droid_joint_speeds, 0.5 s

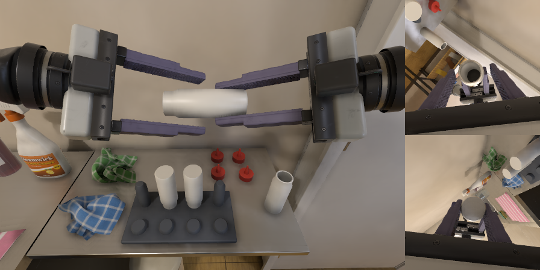R joints 57 46 -26 127 93 -63 -48, 423 -35 1236, 33 88 -33, -71 1 -70, 45. L joints 63 45 -34 127 91 -60 -44, 423 11 1238, 33 -88 -34, 71 -1 71, 76. Torso joints 394. Base. Head 0 37. Camera 157 0 1377, 80 0 -60, 0 -100 0

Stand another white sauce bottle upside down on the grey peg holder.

[0.00, 0.00, 0.00, 0.00, 0.00, 0.00, 0.00, 0.68, -0.10, 0.27, 0.29, 0.04, 0.37, -0.06, -0.16, 0.38, 0.000, 0.000, 0.000, 0.000, 0.00, 0.00]
